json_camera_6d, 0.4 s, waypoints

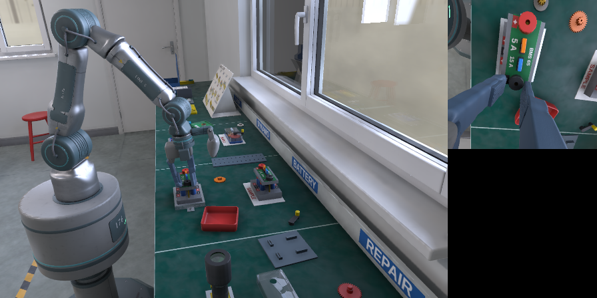R -110 110 1117, 14 91 39, 99 -16 2, 31. Base. Camera 629, -5 -92 -39
{"arm": {"position": [-0.110, 0.110, 1.117], "rotation": [-0.079, -0.383, 0.921, 0.987, -0.157, 0.019], "gripper": 0.031}, "base": [0.000, 0.000, 0.000]}

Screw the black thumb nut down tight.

{"arm": {"position": [-0.108, 0.104, 1.132], "rotation": [-0.851, -0.160, 0.500, 0.515, -0.442, 0.734], "gripper": 0.020}, "base": [0.000, -0.001, 0.000]}
